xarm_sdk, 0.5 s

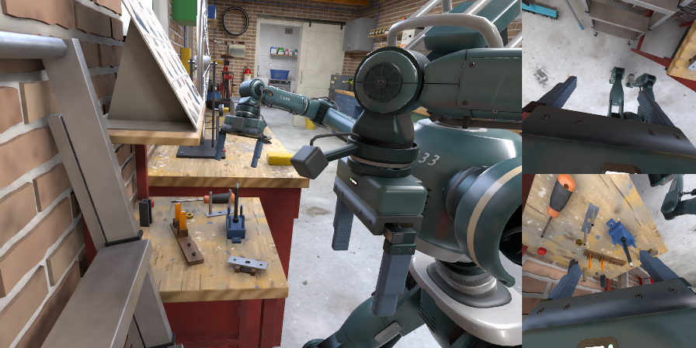R 425 -332 179, 22 36 -91, -86 51 0, 105. L 320 266 227, 0 0 -100, 0 -100 0, 110. Base. Camera 491 575 444, -15 -94 -32, -99 13 6
right.set_servo_cartesian([425.4, -331.8, 179.3, -179.7, 25.0, -120.4])
right.set_gripper_position(810)
left.set_servo_cartesian([320.1, 265.9, 227.0, 180.0, 0.0, 0.0])
left.set_gripper_position(850)
base.move(0.0, 0.0, 0.0)

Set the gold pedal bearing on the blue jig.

right.set_servo_cartesian([459.1, -311.4, 127.0, -179.4, 25.7, -114.5])
right.set_gripper_position(308)
left.set_servo_cartesian([320.2, 265.9, 226.9, 180.0, 0.0, 0.0])
base.move(-0.1, -0.1, 0.0)
